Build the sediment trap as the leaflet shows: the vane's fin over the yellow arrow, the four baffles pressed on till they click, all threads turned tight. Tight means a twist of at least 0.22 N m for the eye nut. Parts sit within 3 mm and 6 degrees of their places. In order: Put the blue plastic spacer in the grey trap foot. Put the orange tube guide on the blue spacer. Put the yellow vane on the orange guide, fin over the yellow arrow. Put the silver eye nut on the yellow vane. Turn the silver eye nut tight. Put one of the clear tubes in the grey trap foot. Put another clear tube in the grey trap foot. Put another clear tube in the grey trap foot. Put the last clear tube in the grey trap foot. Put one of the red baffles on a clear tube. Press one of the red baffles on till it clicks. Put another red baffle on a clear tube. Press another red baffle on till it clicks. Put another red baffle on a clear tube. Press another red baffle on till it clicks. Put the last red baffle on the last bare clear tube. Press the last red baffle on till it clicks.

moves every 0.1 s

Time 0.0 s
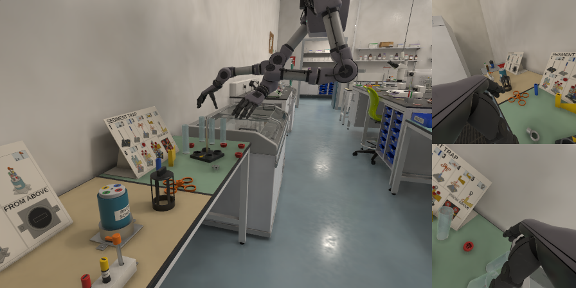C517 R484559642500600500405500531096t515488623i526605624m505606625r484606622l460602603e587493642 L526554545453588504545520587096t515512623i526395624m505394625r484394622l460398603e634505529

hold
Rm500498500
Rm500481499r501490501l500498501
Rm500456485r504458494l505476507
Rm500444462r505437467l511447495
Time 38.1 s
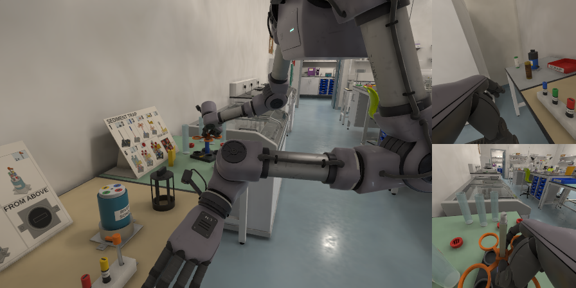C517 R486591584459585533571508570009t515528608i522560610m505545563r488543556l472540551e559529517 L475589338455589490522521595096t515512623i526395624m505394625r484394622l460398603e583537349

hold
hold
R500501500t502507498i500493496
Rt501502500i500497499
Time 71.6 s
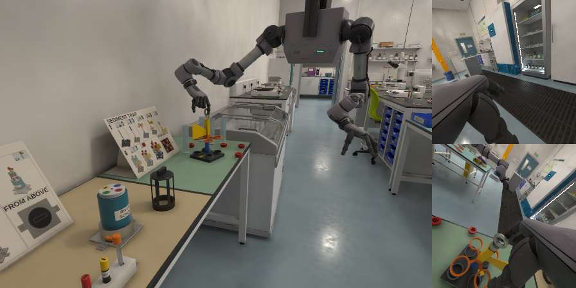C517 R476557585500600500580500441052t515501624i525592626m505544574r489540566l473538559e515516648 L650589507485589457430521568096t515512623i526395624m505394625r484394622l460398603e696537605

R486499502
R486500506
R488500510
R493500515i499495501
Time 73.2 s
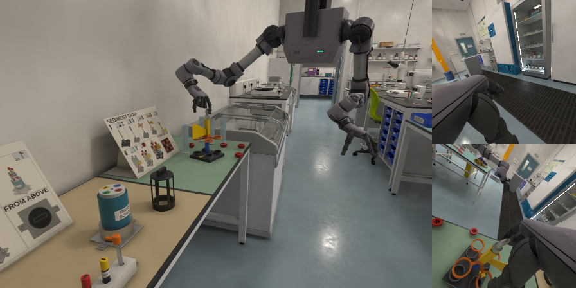C517 R477557585500600500581500441053t515501624i525595625m505544574r489540566l473538559e515516650 L650589507485589457430521568096t515512623i526395624m505394625r484394622l460398603e696537605

R483499498
R484500505i500497501
R487500510i499495501
R492500514i499493501
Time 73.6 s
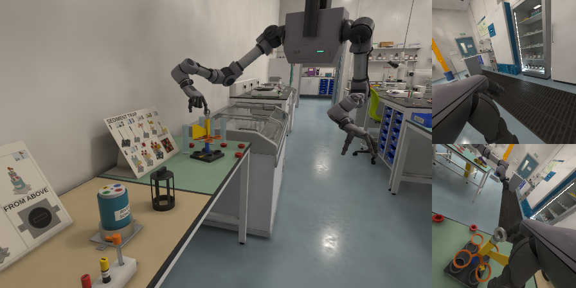C517 R472557586500600500581499441055t515501624i525599625m505544574r489540566l473538559e513514646 L650589506485589457430521568096t515512623i526395624m505394625r484394622l460398603e696537605

R498500517i499491501
R504500518i499491501
R510500516i499493501
R516501509
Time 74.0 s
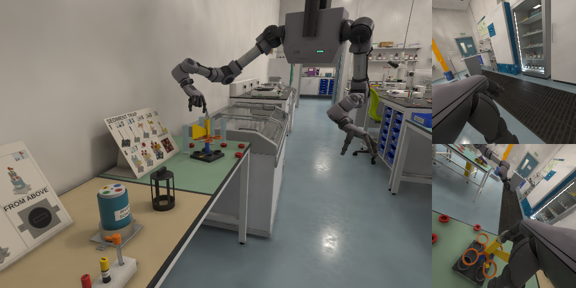C517 R472556592500600500580500440049t515501624i524586626m505544574r489540566l473538559e513512654 L650589507485589457430521568096t515512623i526395624m505394625r484394622l460398603e696537605

R517501502i500502500
R516501495i500505500
R513501490i501506500
R508501485i501507499
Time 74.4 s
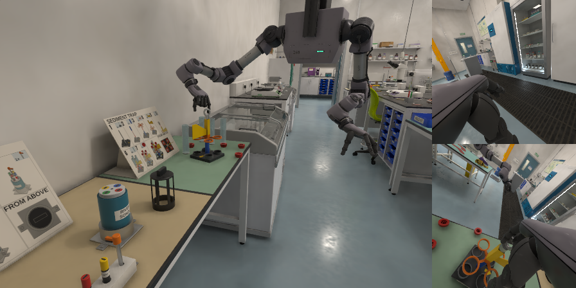C517 R478557592500600500581500441049t515501624i524586626m505544574r489540566l473538559e514513658 L650589507485589457430521568096t515512623i526395624m505394625r484394622l460398603e696537605

R503500483i501507499
R496500484i501506499
R491500486i500506499
R486499491
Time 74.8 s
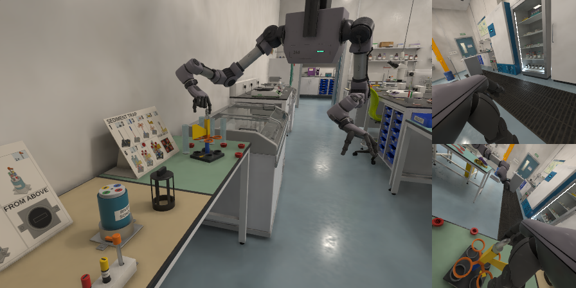C517 R478557586500600500581500441053t515501624i525593625m505544574r489540566l473538559e515516650 L650589507485589457430521568096t515512623i526395624m505394625r484394622l460398603e696537605

R484499496
R484499503i500498501
R486500508i499496501
R491500507i499493501
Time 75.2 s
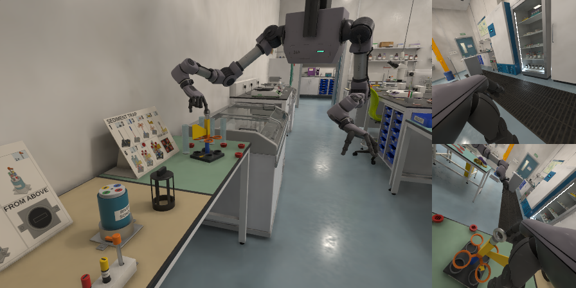C517 R472557586500600500581500441055t515501624i525599625m505544574r489540566l473538559e513514646 L650589506485589457430521568096t515512623i526395624m505394625r484394622l460398603e696537605

Ri499491501
Ri499491501
R500500502i499491501
Ri499492501
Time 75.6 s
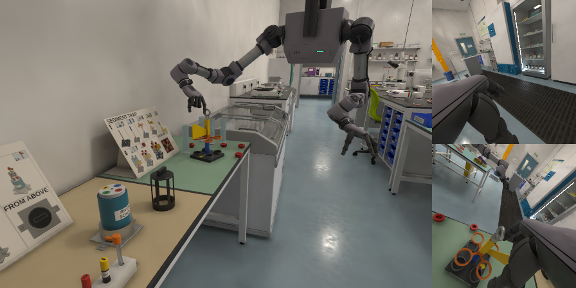C517 R471557586500600500580500441052t515501624i525593625m505544574r489540566l473538559e513514646 L650589506485589457430521568096t515512623i526395624m505394625r484394622l460398603e696537605

Ri499493501
R500500506
R499500512
R502501517
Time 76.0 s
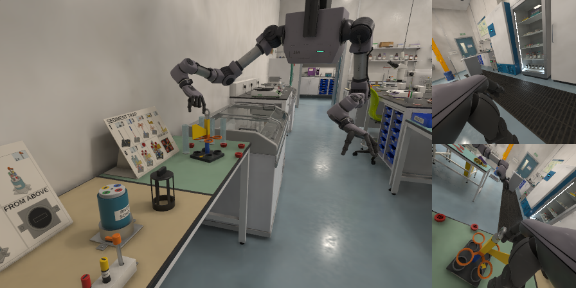C517 R471556588500600500580500440050t515501624i524588626m505544574r489540566l473538559e513513648 L650589506485589457430521568096t515512623i526395624m505394625r484394622l460398603e696537605

R508501516i500499500
R514501511i500503500
R517501505i500505500
R516501498i501506500
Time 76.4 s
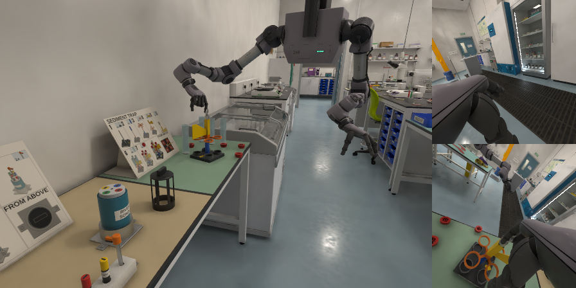C517 R475556593500600500581500441049t515501624i524585626m505544574r489540566l473538559e513512657 L650589507485589457430521568096t515512623i526395624m505394625r484394622l460398603e696537605

R515501493i501507499
R511501487i501507499
R506500484i501507499
R499500483i501506499
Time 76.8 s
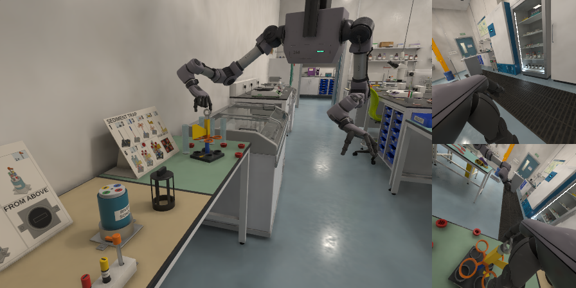C517 R479557589500600500581500441051t515501624i524590626m505544574r489540566l473538559e515515656 L650589507485589457430521568096t515512623i526395624m505394625r484394622l460398603e696537605

R493500484i500506499
R488500488
R485499493
R484499500i500498500
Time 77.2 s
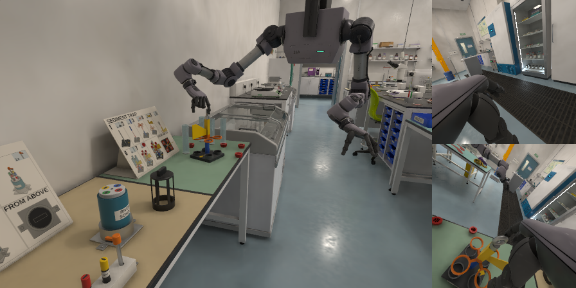C517 R475557585500600500581500441055t515501624i525598625m505544574r489540566l473538559e514516647 L650589507485589457430521568096t515512623i526395624m505394625r484394622l460398603e696537605

R485499506i499496501
R489499512i499494501
R493500515i499492502
R500500517i499491502
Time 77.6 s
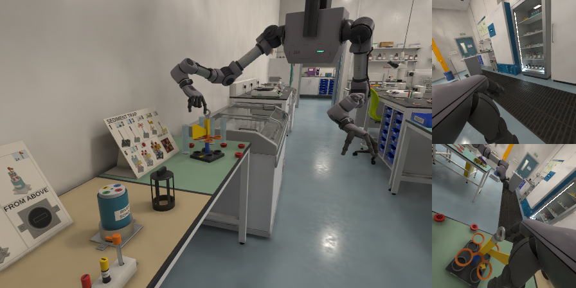C517 R471557588500600499580500441054t515501624i525597625m505544574r489540566l473538559e513514648 L650589506485589457429521568096t515512623i526395624m505394625r484394622l460398603e696537605

R506500518i499491501
R512501514i499494500
R517502507
R517501499i500502500
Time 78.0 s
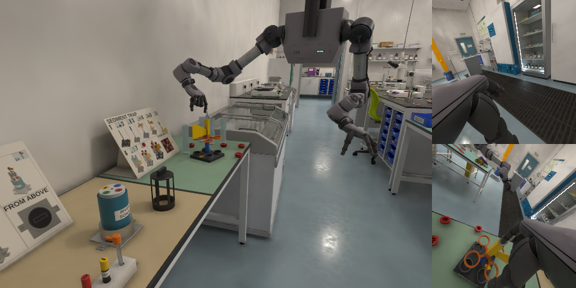C517 R474556593500600500580500441048t515501624i524584626m505544574r489540566l473538559e513512657 L650589507485589457430521568096t515512623i526395624m505394625r484394622l460398603e696537605

R516501494i500505500
R512501488i501507500
R507501484i501508499
R501500483i501508499
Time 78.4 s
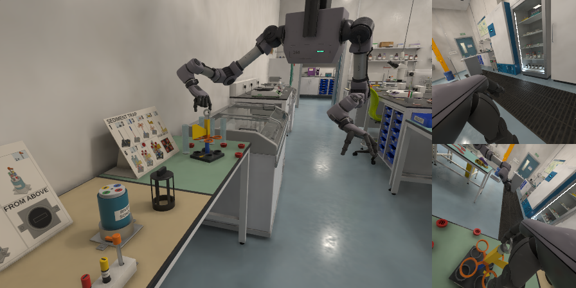C517 R479557590500600500581500441050t515501624i524588626m505544574r489540566l473538559e515515656 L650589507485589457430521568096t515512623i526395624m505394625r484394622l460398603e696537605

R495500484i501507499
R491500487
R490499491i500503500
R492499496
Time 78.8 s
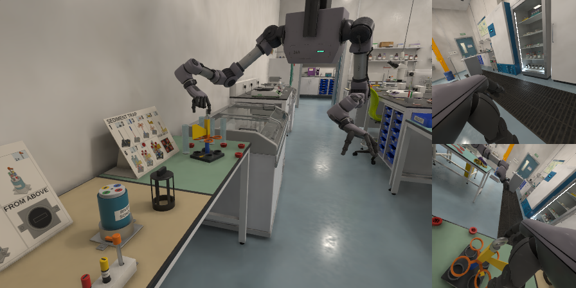C517 R477557585500600500581500441054t515501624i525596625m505544574r489540566l473538559e515516648 L650589507485589457430521568096t515512623i526395624m505394625r484394622l460398603e696537605

Ri500498500
R501497498i499496500
R505493496i499494501
R516487498500495500500i499494501
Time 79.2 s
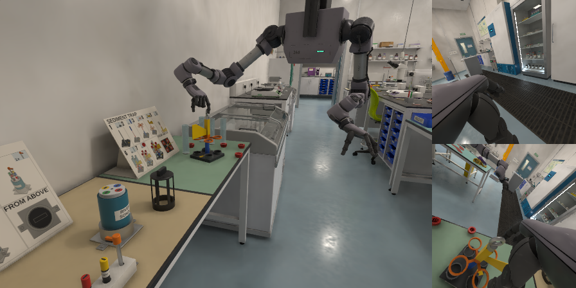C517 R476555583500600500581500441053t515501624i525594625m505544574r489540566l473538559e515516647 L650589507485589457430521568096t515512623i526395624m505394625r484394622l460398603e696537605

R529483503500487500500
R527487504500487500500i500499500
R513494502
hold
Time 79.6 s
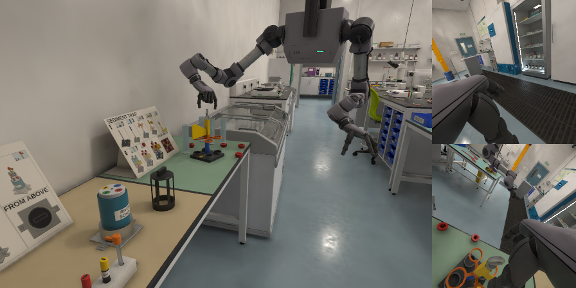C517 R485550584499600500588501453051t515501624i524591626m505544574r489540566l473538559e516517651 L650589507485589457430521568096t515512623i526395624m505394625r484394622l460398603e696537605

hold
hold
Ri500502500m500500502
Rt500496501i501506501m500502516
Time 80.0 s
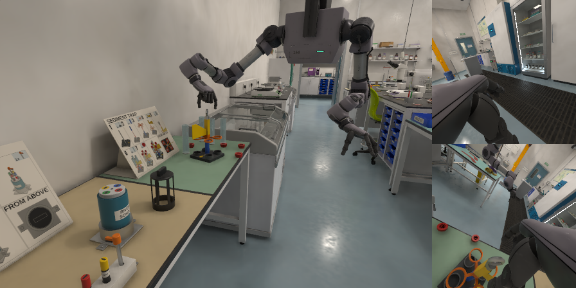C517 R485550584500600500588500453052t515501624i525592626m505544575r489540566l473538559e516516651 L650589507485589457430521568096t515512623i526395624m505394625r484394622l460398603e696537605

Rt500491500i501507500m500515536
Rt500489499i501511498m500547546
Rt500491498i501509498m500558534
Rm500543514
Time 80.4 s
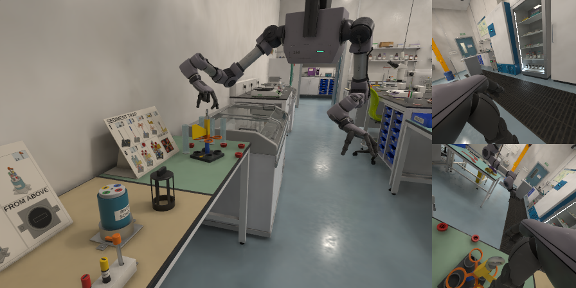C517 R485550584500600500588500453094t515489623i526605624m505592625r489540566l473538559e516516651 L650589507485589457430521568096t515512623i526395624m505394625r484394622l460398603e696537605

Rm500523502
Rm500509500
Rm500505500
hold
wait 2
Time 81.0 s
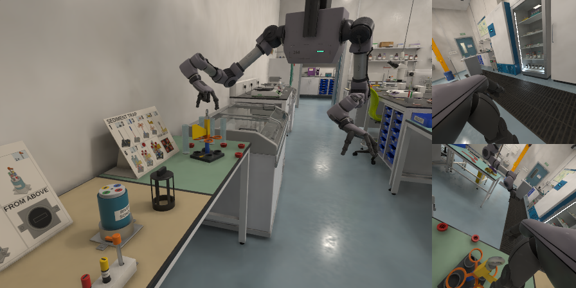C517 R485550584500600500588500453096t515488623i526606624m505606625r489540566l473538559e516516651 L650589507485589457430521568096t515512623i526395624m505394625r484394622l460398603e696537605

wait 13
R500501500500499500500t500506502i500499501m500499500
R500503500500498500500t500511502i500496501m500495500
R500503500500498500500t500513502i499493501m500492500
R500503500500498500500t500513501i499491501m500490500
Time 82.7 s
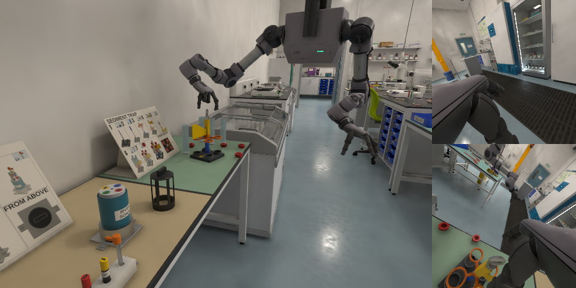C517 R485551584500600500589500455085t515499625i525600626m505600625r489540566l473538559e516517650 L650589507485589457430521568096t515512623i526395624m505394625r484394622l460398603e696537605

R500504499500498500500t500510500i499490500m500489500
R500504499500498500500t500509500i499490500m500489500
R500504500500498500500t500509500i499490500m500489500
R500503500500498500500t500510500i499489500m500489500
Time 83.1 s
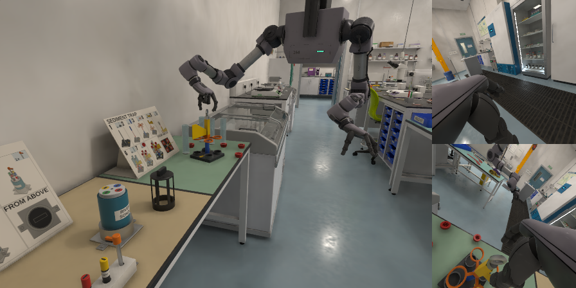C517 R485553584500600500590500457061t515511625i524587626m505587625r489540566l473538559e516518648 L650589507485589457430521568096t515512623i526395624m505394625r484394622l460398603e696537605

R500503500500497500500t500510500i499489500m500489500
R500503500t500508500i499489500m500489500
R500504500500498500500t500508500i499490500m500489500
R500504500500498500500t500503500i500495500m500495500
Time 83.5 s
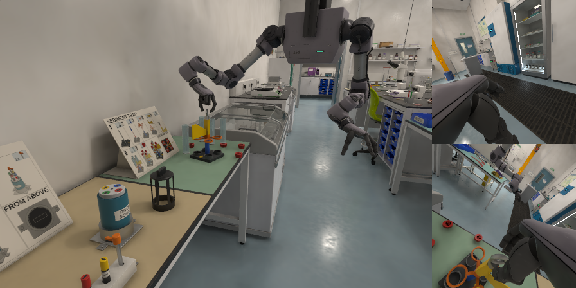C517 R485554584500600500592500461037t515521625i523573626m505573626r489540566l473538559e517519647 L650589507485589457430521568096t515512623i526395624m505394625r484394622l460398603e696537605

R500503499500498500500t500504500i499495500m500495500
R499503499501498500500t500504498i500497499m500498499
R499503500500497500500t501511497i499493498m500494498r500500498l500500498
R500504500500497500500t500502500i500498500m500499500r500500501l500500501
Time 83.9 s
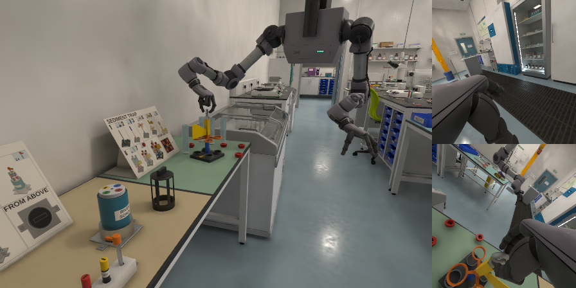C517 R485556584500600500593500464024t515529623i522568624m505568624r489540565l473538558e517519645 L650589507485589457430521568096t515512623i526395624m505394625r484394622l460398603e696537605

R501504500500498500500t500498501i500500501r500500501l500500501
R501504500500498500500i500502501
R500503500
R500503501500498501500
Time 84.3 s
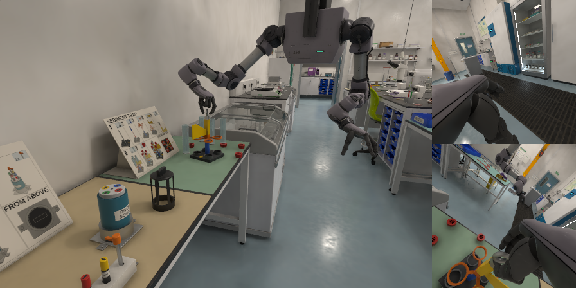C517 R485557584500600500594500466029t515525624i522569625m505569625r489540566l473538560e518520643 L650589507485589457430521568096t515512623i526395624m505394625r484394622l460398603e696537605

hold
R500501500
hold
Rt500504500i500496500m500497500
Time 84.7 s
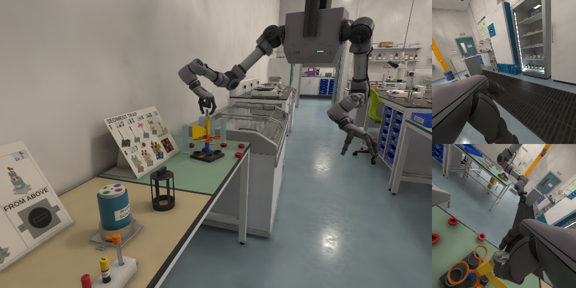C517 R485557584499600500594501467029t515525624i522569625m505569625r489540566l473538560e518520643 L650589507485589457430521568096t515512623i526395624m505394625r484394622l460398603e696537605

Rt500506500i500495500m500495500
Ri500495500m500495500
Rt500505500i499495500m500495500
Rt500504500i499495500m500495500
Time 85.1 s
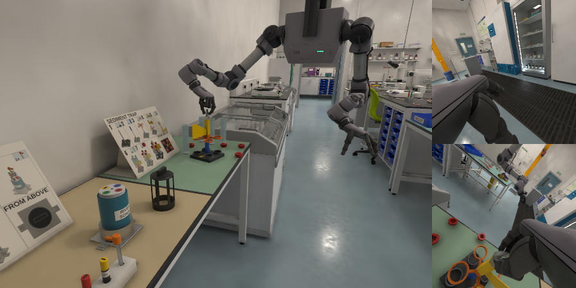C517 R485557584499600500594501467017t515531625i522563626m505563625r489540566l473538560e518520643 L650589507485589457430521568096t515512623i526395624m505394625r484394622l460398603e696537605

Rt500504500i499495500m500495500
Rt500505500i499494500m500495500
Rt500505500i499494500m500495500
Rt500505500i499494500m500500499
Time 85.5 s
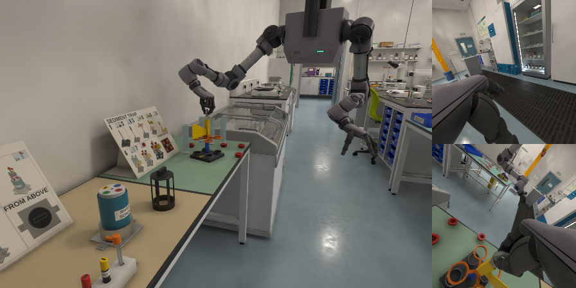C517 R485557584499600500594500467006t515537625i521556626m505559626r489540566l473538560e518520643 L650589507485589457430521568096t515512623i526395624m505394625r484394622l460398603e696537605

Rt500505500i499494500
Rt500505500
Rt500503499i500497499m500498500
Rt501513494i499492496m500492497r500500498l500500498
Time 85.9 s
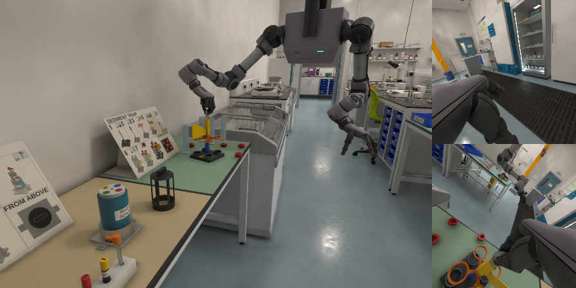C517 R485558584499600500594500467001t515540625i521552626m505560625r489540566l473538560e518520643 L650589507485589457430521568096t515512623i526395624m505394625r484394622l460398603e696537605

Rt503524488i499486493m500487494r500500497
Rt503524488m500487494l500500497
Rt504522490r500500497
Rr500500497l500500498
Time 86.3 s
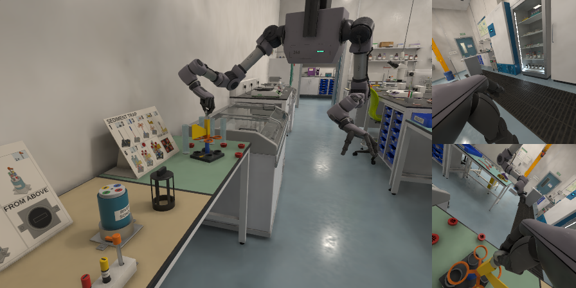C517 R485558584500600500595500467000t514544623i521552625m505556624r489540562l473538557e518520643 L650589507485589457430521568096t515512623i526395624m505394625r484394622l460398603e696537605

Rl500500498
R500499500500501500500i499486494r500500497l500500498
R499499500500507500500l500500498
R499499499501514500500t504523489m500490495r500501497l500501498
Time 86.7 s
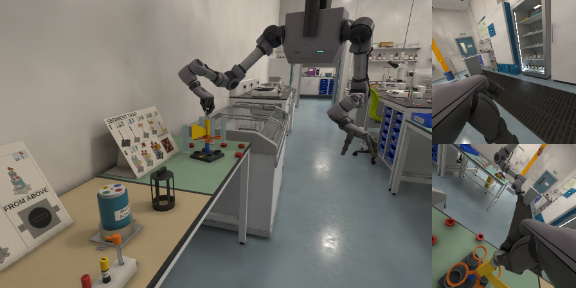C517 R485558584501600499592499461000t515544623i521552625m505556624r489540559l473538554e518520644 L650589507485589457430521568096t515512623i526395624m505394625r484394622l460398603e696537605

R499498499501521501500t504521490l500501498
R499499500500526501500t504524488i499484493m500489494r500501498l500501498
R499499500500528501500t504521490i499486494m500491495r500501498l500501498
R499498500500528500500t504524488i499484493m500489494
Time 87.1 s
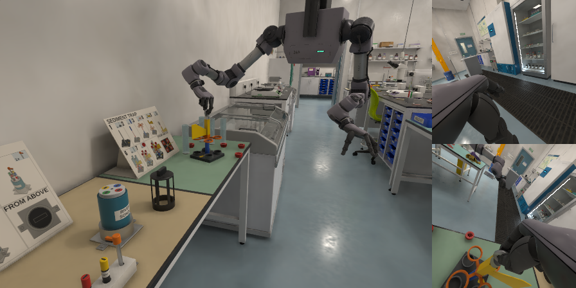C517 R485558584500600500572500431000t515544623i521552625m505556624r488542556l472539552e518518656 L650589507485589457430521568096t515512623i526395624m505394625r484394622l460398603e696537605

R499498500500529500500t505527485i499482491m500487493r500501499l500501499
R499499500500529501500t506531483i498481490m500486492
R499499500500529501500t506530483r500501500
R499498500500529501500m500486492
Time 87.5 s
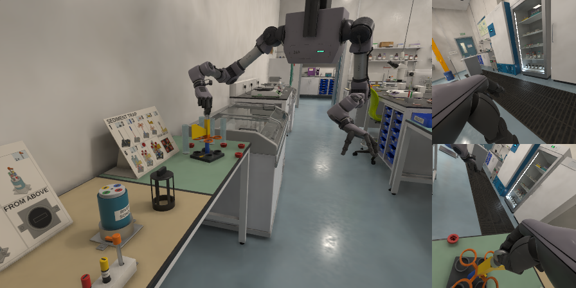C517 R485558584501600500539499408000t515544622i521552625m505555624r488543556l472540551e519514670 L650589507485589457430521568096t515512623i526395624m505394625r484394622l460398603e696537605

R499498500500524500500
R500498500500518500500
R500498500501511501500t505523488i499484493m500489494r500500499
Rt504520491i499486494m500490495
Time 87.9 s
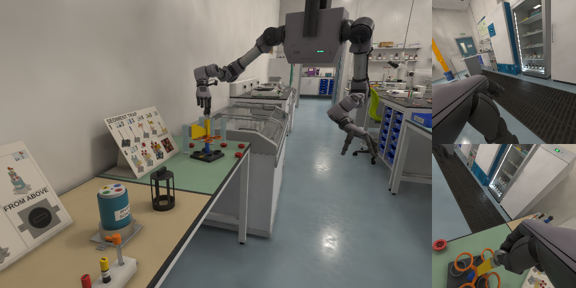C517 R486558584500600499517499401000t515544623i521552625m505556624r488543556l472540551e520511677 L650589507485589457430521568096t515512623i526395624m505394625r484394622l460398603e696537605

Rt505523488i499484493m500488494
R499498500t505527486i499482492m500487493
R499498500501501500500t506530483i498480490m500485491r500500501
R499498500501507500500
R499498500501514500500
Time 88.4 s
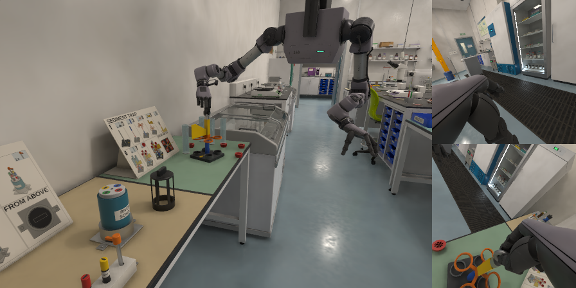C517 R486558584500600499513499401000t515544623i521551625m505555624r488543556l472540551e521511678 L650589507485589457430521568096t515512623i526395624m505394625r484394622l460398603e696537605

R499498500501520500500
R499498500501525500500t505524489i499484493m500488494r500500499
R500498500501527500500t505520491i499486494m500490495
R500498500501528500500
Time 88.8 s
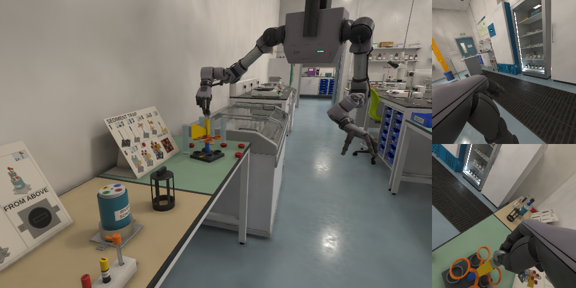C517 R486558584500600499480499402000t514543623i521551625m505556624r488543555l472540551e526514680 L650589507485589457430521568096t515512623i526395624m505394625r484394622l460398603e696537605

R499499500501528500500t505523489i499485493m500488494
R499499500501528500500
R500498500501527500500t506527486i499484492m500487492r500500501
R500499500501528500500t506530484i499482491m500485491
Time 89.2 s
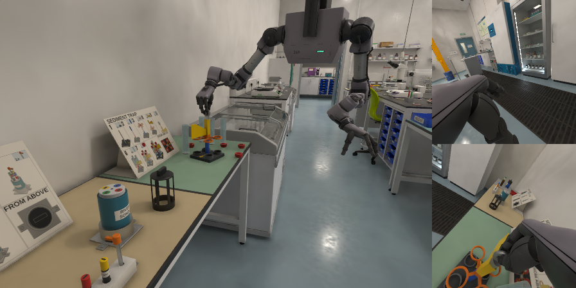C517 R485558584500600499444499417000t514543623i521551625m505556624r488543555l472540551e536525676 L650589507485589457430521568096t515512623i526395624m505394625r484394622l460398603e696537605

R499499500501528500500t507531483i498481491m500484491
R499498500501528500500m500483490
R499498500501528499500
R499498500501528499500
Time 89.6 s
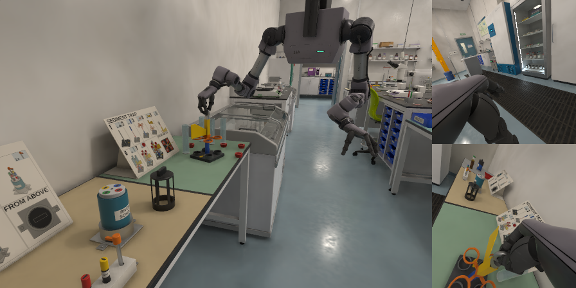C517 R485558583500600499416499446000t513543623i521550625m505557625r488543556l472540551e548536663 L650589507486589457430522568096t515512623i526395624m505394625r484394622l460398603e695537605

R499498500502528499500
R500498500502528499500
R499498500501528499500
R499498501501528500500
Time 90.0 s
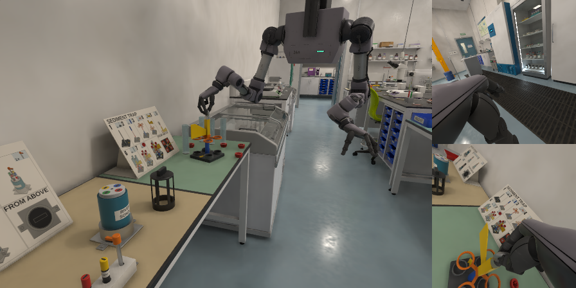C517 R485558583500600499402499482000t512543623i521549625m505559625r488543556l472540551e557542647 L650589506485589457430522568096t515512623i526395624m505394625r484394622l460398603e695537605

R500498501501524499500t511531483i499484491m500479488
R500498501501519499500
R500498501501511499500
hold
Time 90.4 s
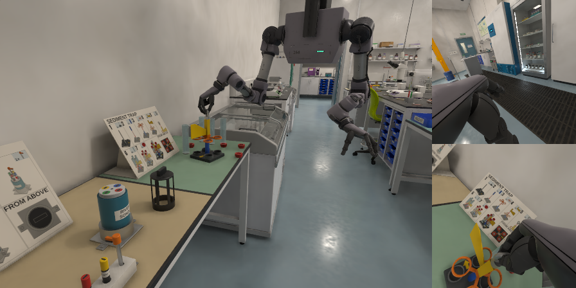C517 R485558583499600499400499508000t512543623i521548624m505560625r488543556l472540551e560543638 L650589506485589457430522568096t515512623i526395624m505394625r484394622l460398603e696537605

hold
Rt512530484i499484492
Rt510524489i499488494m500483492
R500498501501499498500t503508497i500496498m500494497
R499499501501496498500t500499500i500500499m500501500
R499499501501492499500i500501500
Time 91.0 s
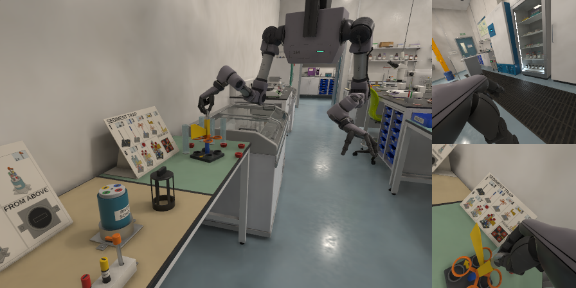C517 R485558583499600499400499506000t511542623i521549624m505560625r488543556l472540551e559543639 L650589507485589457430521568096t515512623i526395624m505394625r484394622l460398603e696537605

R500499501501490499500m500501500
R500499501500489499500t501500500i500501500m500501500
R500500500500488499500t500498500i500503500m500503500
R500500500500488500500t502492500i501509500m500506500r500499503l500499502
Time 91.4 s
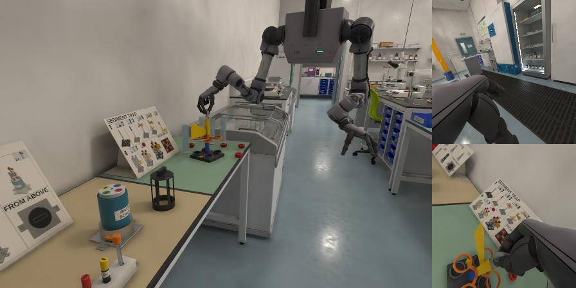C517 R485557583500600500401500490002t511540623i521551624m505563625r488543556l472540551e557542644 L650589507485589457430521568096t515512623i526395624m505394625r484394622l460398603e696537605

R500500500500489500500t503486500i501514501m500509500r500499505l500498505
R500500501500491500500t503485501i501516501m500510500r500499505l501498506
R500500500500492500500t502486501i501515501m500511500r500499505l500499505
R500498500i501510500r500499505l500500504
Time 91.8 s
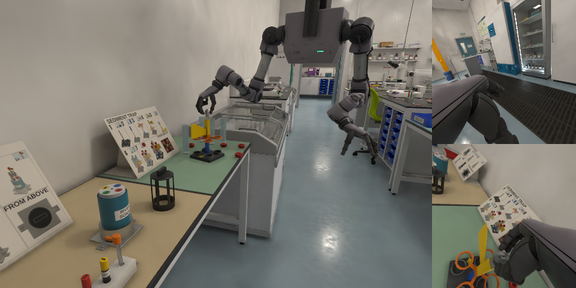C517 R485557583500600500403500476032t514525624i522568625m505574625r488542562l473538557e555541649 L650589507485589457430521568096t515512623i526395624m505394625r484394622l460398603e696537605

R500496500m500503500r500499504l500500502
R500491500t500498500
R500487500i500501500m500498500r500499501
R500485500m500497500
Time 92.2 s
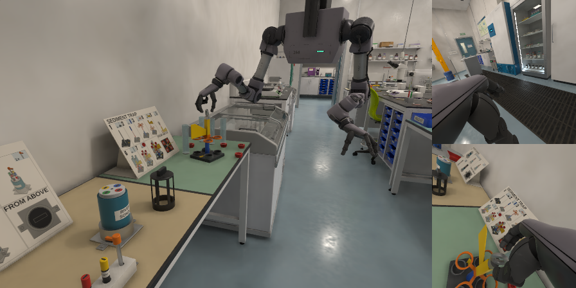C517 R485554583500600500403500475040t515520624i523574625m505577625r489540566l473538559e554541649 L650589507485589457430521568096t515512623i526395624m505394625r484394622l460398603e696537605

R500486500
R500491500
hold
hold
R500500500
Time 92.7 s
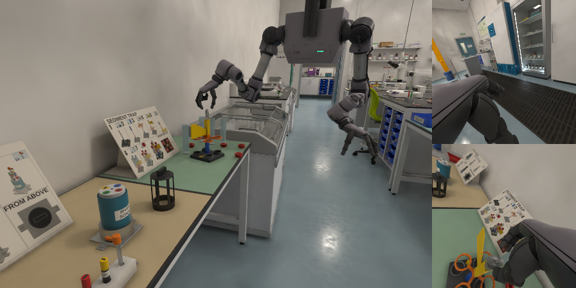C517 R485550584500600500403500475039t515520624i523574625m505575625r489540566l473538559e552540648 L650589507485589457430521568096t515512623i526395624m505394625r484394622l460398603e696537605

Rt500496501i500505502m500496498
Rt500487501i501515502m500483487
Rt500476501i502524501m500470467
Rt500474498i502524498m500475458
